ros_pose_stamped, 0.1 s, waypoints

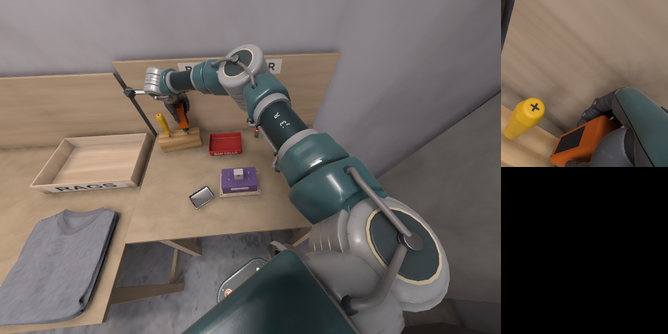R 772 -120 178, -1 0 -100, 91 -41 -1, 38, tips 15 17 125, 21 70 125, 4 71 126, -13 70 122, -28 66 109. Base. Head -35 56. Camera 115 -43 655, 46 -32 -83, -57 -82 0
pose: {position: {x: 0.7717, y: -0.1200, z: 0.1779}, orientation: {x: -0.839, y: -0.545, z: 0.004, w: 0.002}}
gripper: {position: 0.0382}
thumb: {thumb_x: 0.0153, thumb_y: 0.0174, thumb_z: 0.1247}
index: {index_x: 0.0211, index_y: 0.0705, index_z: 0.1254}
middle: {middle_x: 0.0036, middle_y: 0.0708, middle_z: 0.1257}
ring: {ring_x: -0.0127, ring_y: 0.0705, ring_z: 0.1221}
little: {little_x: -0.0277, little_y: 0.0661, little_z: 0.1092}
base: {forward: 0.0000, left: 0.0000, turn_left: 0.000}
head: {pan: -0.604, tilt: 0.979}

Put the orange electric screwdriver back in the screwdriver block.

pose: {position: {x: 0.7711, y: -0.1194, z: 0.1936}, orientation: {x: -0.836, y: -0.548, z: 0.003, w: 0.001}}
gripper: {position: 0.0423}
thumb: {thumb_x: 0.0154, thumb_y: 0.0155, thumb_z: 0.1248}
index: {index_x: 0.0211, index_y: 0.0734, index_z: 0.1254}
middle: {middle_x: 0.0036, middle_y: 0.0728, middle_z: 0.1257}
ring: {ring_x: -0.0127, ring_y: 0.0741, ring_z: 0.1220}
little: {little_x: -0.0277, little_y: 0.0691, little_z: 0.1093}
base: {forward: -0.0001, left: 0.0001, turn_left: 0.000}
head: {pan: -0.601, tilt: 0.978}
